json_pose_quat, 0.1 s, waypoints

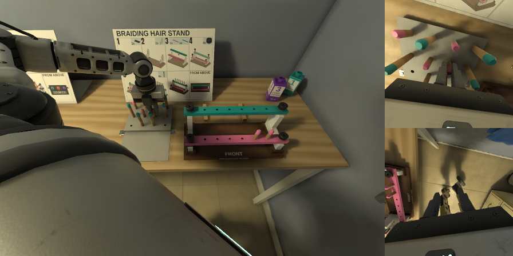R 326 -203 232, 0 0 -100, -47 -88 0, 42. L 345 431 44, 0 0 -100, 61 -79 0, 12. Base. Head 37 53. Camera 100 45 492, 49 37 -79, 60 -80 0
{"right": {"position": [0.326, -0.203, 0.232], "rotation": [0.001, 0.970, -0.243, 0.000], "gripper": 0.042}, "left": {"position": [0.345, 0.431, 0.044], "rotation": [0.001, -0.946, -0.325, 0.001], "gripper": 0.012}, "base": [0.000, 0.000, 0.000], "head": [0.645, 0.918]}

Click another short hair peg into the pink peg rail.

{"right": {"position": [0.326, -0.202, 0.232], "rotation": [0.001, 0.971, -0.237, 0.000]}, "left": {"position": [0.351, 0.424, 0.102], "rotation": [0.000, -0.946, -0.324, -0.001], "gripper": 0.000}, "base": [0.000, 0.000, 0.001], "head": [0.641, 0.916]}
